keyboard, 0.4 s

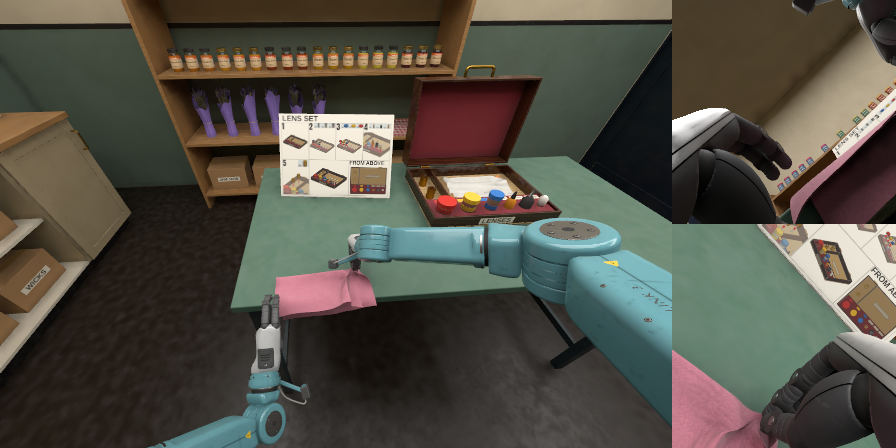R 54 563 453, 0 100 0, -9 0 100, 0, tips 18 43 123, 21 51 125, 6 46 125. L -150 593 333, -8 26 96, 2 97 -26, 59, tips 15 -10 125, 21 -84 125, 4 -84 125. Base. Head -5 42. Camera 594, 0 67 74, 100 0 0

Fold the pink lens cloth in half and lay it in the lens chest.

L> d1 x12 thumb 1 -10 -1 index 0 6 0 middle 0 3 0
